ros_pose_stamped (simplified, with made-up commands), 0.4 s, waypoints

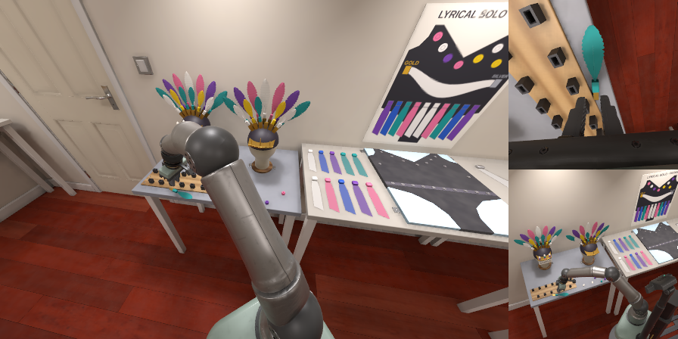R 667 180 77, 26 19 -95, -65 76 -2, 19. Base. Head -27 40. Camera 8 112 612, 68 -35 -64, -45 -89 0
pose: {position: {x: 0.6667, y: 0.1799, z: 0.0767}, orientation: {x: -0.340, y: 0.926, z: 0.047, w: 0.155}}
gripper: {position: 0.0189}
base: {forward: 0.0000, left: 0.0000, turn_left: 0.000}
head: {pan: -0.472, tilt: 0.697}

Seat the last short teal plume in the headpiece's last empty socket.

pose: {position: {x: 0.6850, y: 0.1987, z: 0.0250}, orientation: {x: -0.331, y: 0.930, z: 0.055, w: 0.152}}
